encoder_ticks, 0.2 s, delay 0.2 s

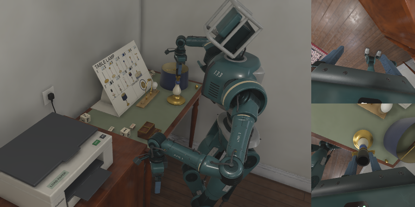R joints 100 131 -103 114 82 -88 -19, 149 -579 950, 0 0 -100, 6 -100 0, 34. L joints 43 58 -53 107 66 -92 41, 419 302 880, 0 1 -100, 0 -100 -1, 110. Torso joints 434. Base. Camera 586 1262 1885, -13 -83 -54, -99 13 4
3189,3533,876,3341,2979,1043,1828,34,2537,2708,1443,3267,2803,1001,2514,110,434,0,0,2048

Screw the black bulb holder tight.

3221,3540,869,3345,2961,1021,2437,29,2537,2708,1444,3268,2804,1000,2514,110,433,0,0,2048
